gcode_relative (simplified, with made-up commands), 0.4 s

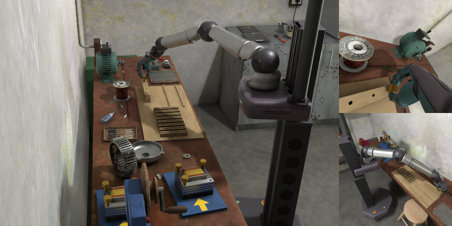R 627 -527 90, 0 1 -100, 86 -50 -1, 19, tips 15 29 124, 23 62 125, 7 62 125, -10 40 62, -21 39 56. Base. Camera 387 1650 994, 4 -89 -46, -100 -5 2

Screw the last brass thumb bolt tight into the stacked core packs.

G91 G1 X-0.8 Y-0.3 Z8.8 A0.0 B0.0 C0.0 S3.6
M100 (thumb) 0.0 1.2 -0.1
M100 (ring) 0.1 1.1 -2.6
M100 (little) 0.0 0.1 -1.5
